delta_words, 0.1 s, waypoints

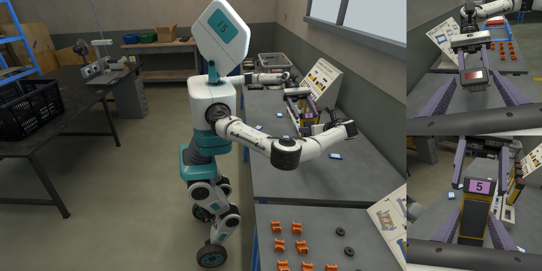R 467 566 914, -10 50 86, 99 1 11, 58. L 463 512 951, 10 42 -90, -99 -1 -12, 85. Base. Camera 1595, -3 53 85, 100 6 0

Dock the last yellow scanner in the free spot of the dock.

R left 1 tipaway 0 close 10 L right 2 down 4 near 8 tipaway 0 close 40 B500500500
